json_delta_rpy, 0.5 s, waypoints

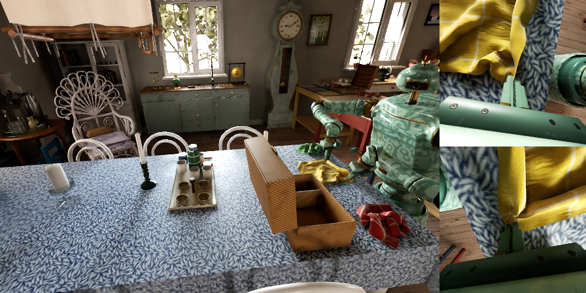R 399 -166 13, 0 0 -100, 100 8 0, 2. L 401 71 29, 1 -42 -91, -100 -1 -1, 2. Base. Camera 1157 922 683, -6 -90 -44, -100 9 -3

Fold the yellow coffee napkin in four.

{"right": {"position": {"x": 8.2, "y": -3.5, "z": 20.6}, "rotation": {"roll": 14.2, "pitch": 1.0, "yaw": -3.5}, "grip": 0.05}, "left": {"position": {"x": 9.5, "y": -2.1, "z": 25.5}, "rotation": {"roll": 9.5, "pitch": -0.2, "yaw": 0.0}, "grip": 0.00}, "base": {"forward": 0.0, "left": 0.1, "turn_left": 0.0}}
